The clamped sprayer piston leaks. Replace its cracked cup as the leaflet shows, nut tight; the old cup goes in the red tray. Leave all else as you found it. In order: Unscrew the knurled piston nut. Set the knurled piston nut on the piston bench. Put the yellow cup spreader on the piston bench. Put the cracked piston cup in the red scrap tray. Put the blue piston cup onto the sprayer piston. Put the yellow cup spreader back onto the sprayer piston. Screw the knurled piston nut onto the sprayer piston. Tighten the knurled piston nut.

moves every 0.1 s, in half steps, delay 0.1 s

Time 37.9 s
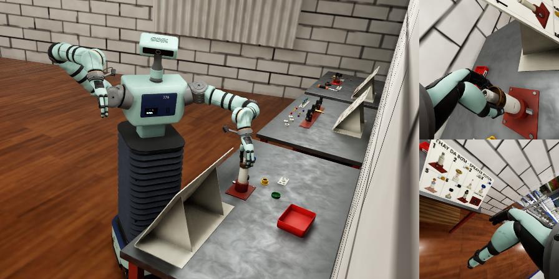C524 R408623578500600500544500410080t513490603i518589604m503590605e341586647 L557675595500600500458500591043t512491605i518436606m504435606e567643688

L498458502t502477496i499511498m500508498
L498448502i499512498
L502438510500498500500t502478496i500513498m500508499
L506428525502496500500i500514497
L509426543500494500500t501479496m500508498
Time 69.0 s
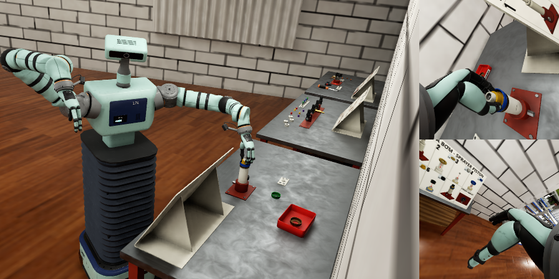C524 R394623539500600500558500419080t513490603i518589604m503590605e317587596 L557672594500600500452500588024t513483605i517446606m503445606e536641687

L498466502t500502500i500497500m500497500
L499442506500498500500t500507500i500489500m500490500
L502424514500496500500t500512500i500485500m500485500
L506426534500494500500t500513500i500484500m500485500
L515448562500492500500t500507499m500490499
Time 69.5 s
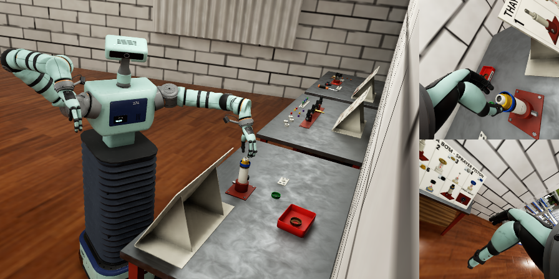C524 R395623539500600500558500419080t513490603i518589604m503590605e317587596 L557661596500600500450500587040t513489605i518436606m503436606e536636687

L519488578500490500500
L521534576500490500500
L516566562500492502500
L512582547500492502500t500500501
L510588535500492500500
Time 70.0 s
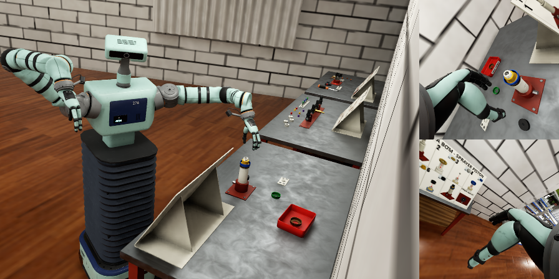C524 R395623539500600500558500419080t513490603i518589604m503590605e317587596 L562663614500600500443500582057t512496604i518426606m503426605e535633705

L505592530500492500500
L505592530502492500500
L505588528502494500500
L504574522500494500500
L503554516
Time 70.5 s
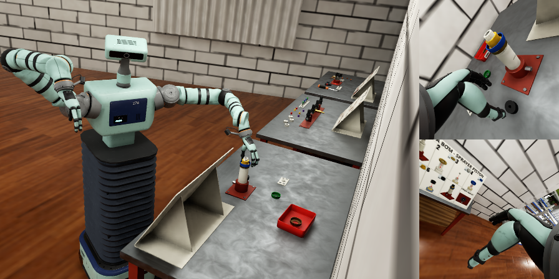C524 R395623539500600500558500419080t513490603i518589604m503590605e317587596 L564691623500600500437500578057t512496605i518426606m503426605e533640713

L500532512500498500500
L499512506
hold
hold
hold
L498496500
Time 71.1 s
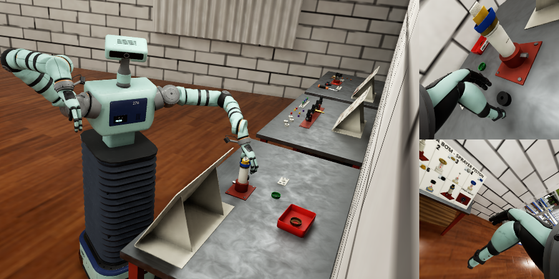C524 R395623539500600500558500419080t513490603i518589604m503590605e317587596 L564698624500600500436500577057t512496605i518426606m503426605e533642714

hold
L498494498
hold
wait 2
L498508498t500497500i500503500m501505500
L499520492
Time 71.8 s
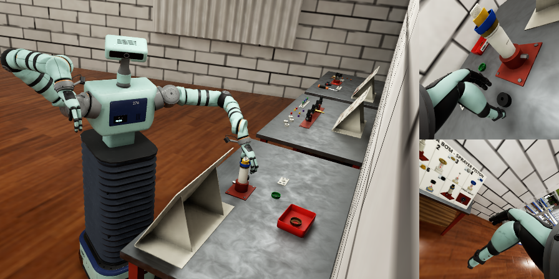C524 R395623539500600500558500419080t513490603i518589604m503590605e317587596 L564697624500600500436500577057t512496605i518426606m503426605e533642714

L499532492i500503500m500505500
L499536496t500497500i500504500m500505500
L498532500m500505500
L498524502t500497500i500504500m500505500
L498510500t500497500i500505500m500505500
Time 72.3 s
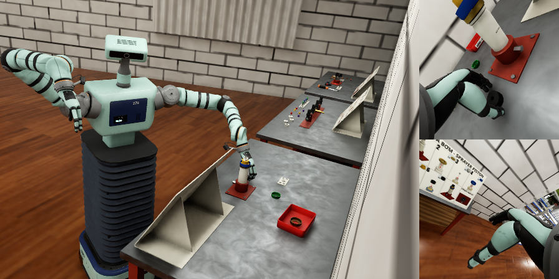C524 R395623539500600500558500419080t513490603i518589604m503590605e317587596 L564707622500600500436500577046t513492605i517431606m504434605e533648712

Lt500496500i500505500m500505500
Li500505500m500505500
Lt500496500i500506500m500505500
Lt500495500i500506500m500505500
Lt500495500i500506500m500505500
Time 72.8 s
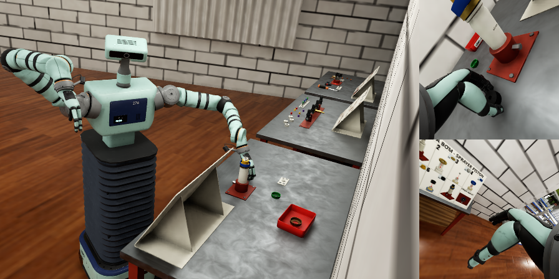C524 R395623539500600500558500419080t513490603i518589604m503590605e317587596 L564708622500600500436500577034t513487605i517439606m504441605e533649711

Lt500495500i500507500m500505500
Lt500497500i500507500m500503500
L500494502t500499500i500507500m500499500
L498478502t500495499i500503499m500502499
L498456500500498500500t501487498i500506498m500504499
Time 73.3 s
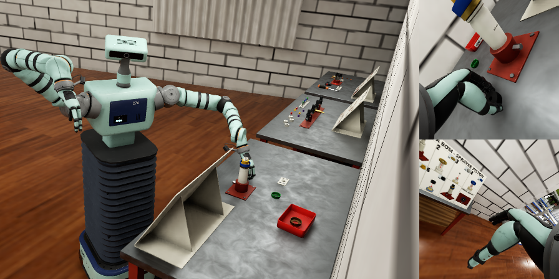C524 R395623539500600500558500419080t513490603i518589604m503590605e317587596 L564707622500600500436500577027t513485605i518447606m503444606e533648711

L497432496500494500500t501484497i500507497m500505499
L494412491500490500500
L493400483500486500500i500509497m500506498
L490398475500486500500
L489396473500486500500
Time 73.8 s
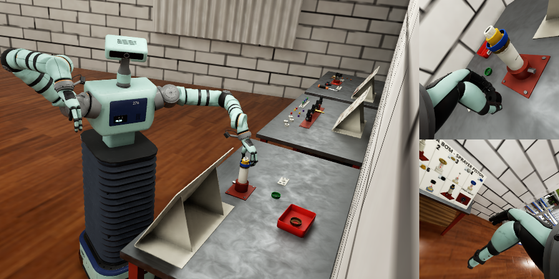C524 R395623539500600500558500419080t513490603i518589604m503590605e317587596 L563683618500600500428500570024t513483605i518447606m503445606e534639709

L489396471500484500500
L488400464500484500500
L484408454500484500500
L479430437500484500500
L475456423500484500500t501485497
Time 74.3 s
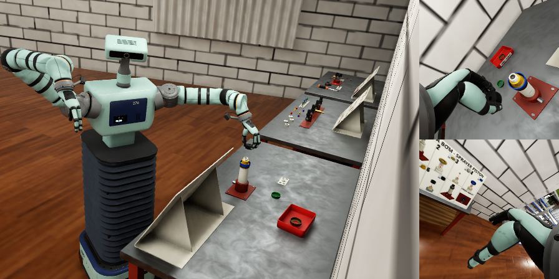C524 R395623539500600500558500419080t513490603i518589604m503590605e318587596 L560659608500600500419500559024t513483605i519447605m503445606e536633697

L477478433500488498500t501483496i499510497m501507498
L482492454500494498500t502481495i499511496m501507497
L490498479
L497498496m500508497
L498498502498498500500
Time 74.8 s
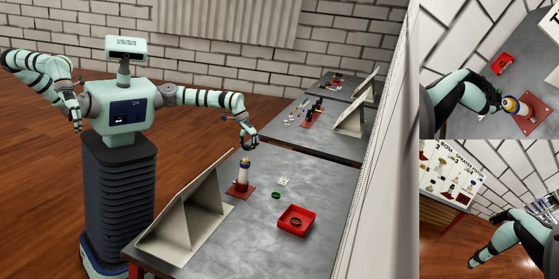C524 R395623539500600500558500419080t513490603i518589604m503590605e317587596 L556656594500600501415500553024t513482605i518447605m504445605e535632680

hold
hold
hold
hold
hold
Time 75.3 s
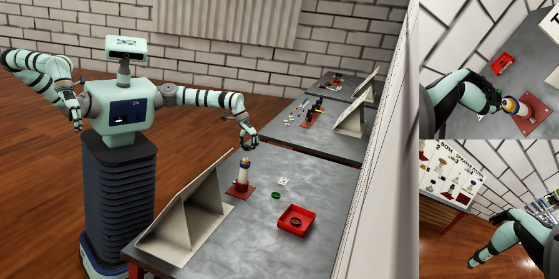C524 R395623539500600500558500419080t513490603i518589604m503590605e317587596 L556656594500600500415500552023t513482605i518447605m503445605e535632679

L501498504
L501498504
hold
L498496502
hold
L498500502
L500514502
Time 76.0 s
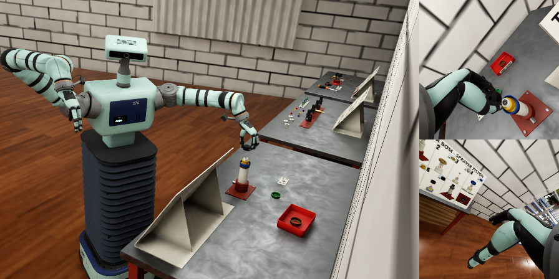C524 R395623539500600500558500419080t513490603i518589604m503590605e317587596 L557656595500600500415500552023t513482605i518447605m503445605e535632680

L502530502
L502538502
L500536502
L498528500
L498520500500508500500
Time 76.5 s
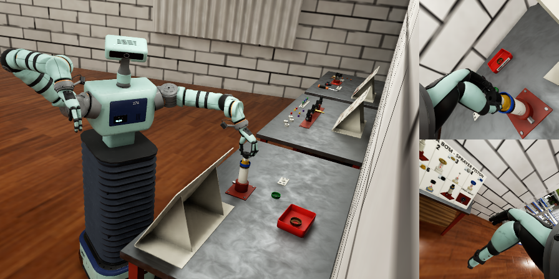C524 R395623539500600500558500419080t513490603i518589604m503590605e317587596 L557666594500600500415500552023t513482605i518447605m503445605e535637681

L496510503500546500500
L494502503500586500500
L495500505500602500500
L495500505500606500500
L495500505500606500500
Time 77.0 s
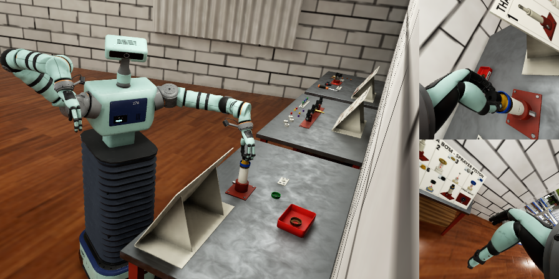C524 R395623539500600500558500419080t513490603i518589604m503590605e317587596 L556667594500600501463499593023t514482605i518446605m503445605e536640686

L495500505498598500500
L497500505498562500500
Lt499482496m501508497
L498500502500504500500
hold
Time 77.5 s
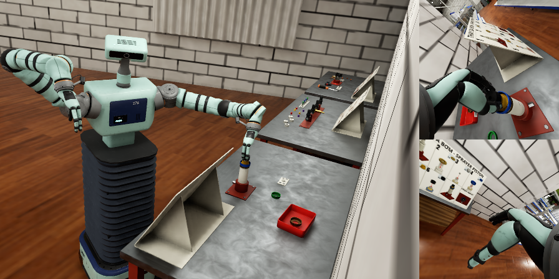C524 R395623539500600500558500419080t513490603i518589604m503590605e317587596 L556667595500600500520500598023t514482605i518447605m503445605e535644681

hold
L512496488500492502500t500486497i499508498m500506498
L522494474500482502500t500495499i500503499m500502499
L523494466500478500500t498498499i500498500m500497500
L516496461500478498500t495496499i500496500m500494501
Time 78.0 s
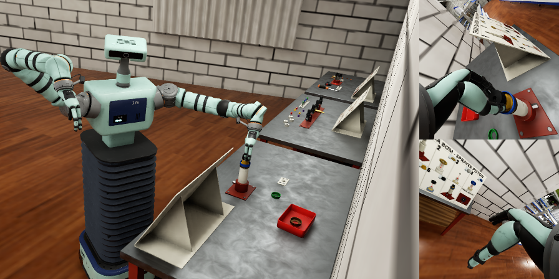C524 R394623540500600500558500419080t513490603i518589604m503590605e317587596 L559667592500600500511500599028t517490605i518450605m504449604e534644678

L500496464500478498500t498493500i500495501m500495501
L485494472500478500500t502493500i500496501m500496501
L473492486498478500500t506497500i500492500m500492500
L469492499498478498500t508503500i500488500m500489500
L471492511500478498500t512506501
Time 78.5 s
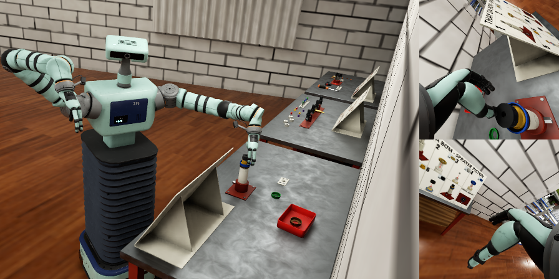C524 R395623538500600500558500419080t513490603i518589604m503590605e317587596 L558667585500600500489500599031t505482603i518439605m504437605e534642675

L477494522500476500500t513512501
L489498530500476500500t509515501
L502498534500478500500t505517500i499499500
L515498530500478502500t499509500
L524500522500478502500t495498500
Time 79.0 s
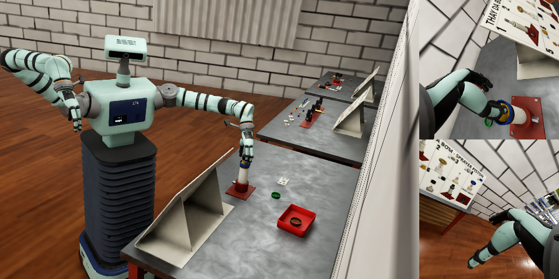C524 R394623539500600500558500419080t513490603i518589604m503590605e317587596 L556667591500600500468500595050t519495604i518433605m504432605e535641683

L528500511500478500500t494494500
L527498504500478500500
L523494494500478500500t497494500
L522496486500480498500t497492500
L513496480500480498500t499490500
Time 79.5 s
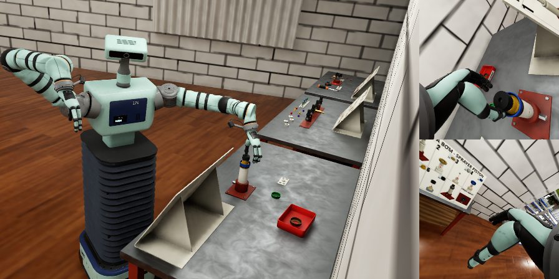C524 R394623539500600500558500419080t513490603i518589604m503590605e317587596 L563667592500600500451500587051t512496604i517433605m504432605e535640683

L502496475500478500500t501489500
L490496475500478500500t505489500
L479496481500478498500t507491500
L470496491498478498500t512493501
L468496501498478500500t514500502
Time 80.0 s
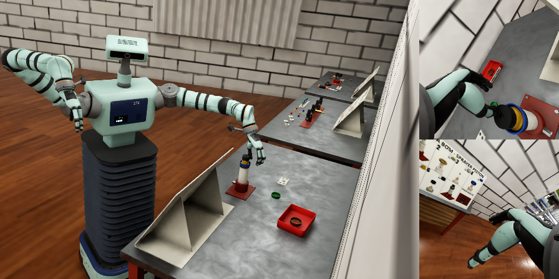C524 R395623539500600500558500419080t513490603i518589604m503590605e318587596 L563667587500600500434500575034t505479602i517433605m504432605e534639677

L472496517500478500500t512508502
L480498528500478500500t507512502
L495498533500478500500t502513501
L508498533500478500500t499511501
L517500530500480500500t496509500
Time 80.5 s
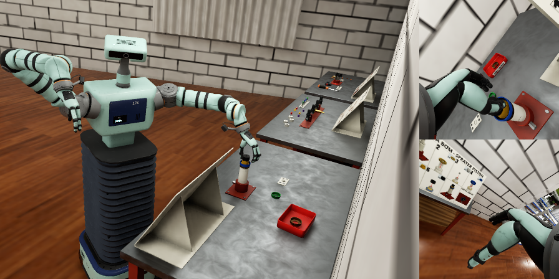C524 R394623539500600500558500419080t513490603i518589604m503590605e317587596 L559667592500600499420500560041t522486605i517433605m504432605e535637680

L524500522500480500500t495506500
L528498511502478500500t493502500
L529498503502478500500t492497500
L525498492500480500500t491491500
L517498483500480500500t495487500
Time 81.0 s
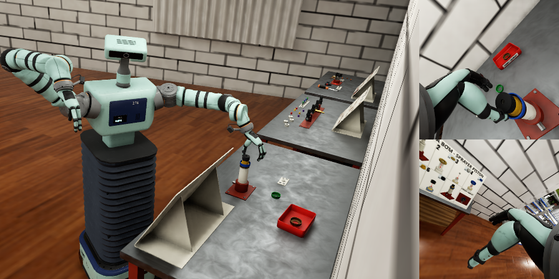C524 R394623539500600500558500419080t513490603i518589604m503590605e317587596 L566667596500600500409500540055t509500604i517433605m504432605e535636678

L507498479500478500500t501486500
L494496477500478500500t506486500
L480498479500478500500t510490501
L471496485498478498500t514495501
L465498498500478498500t515504502
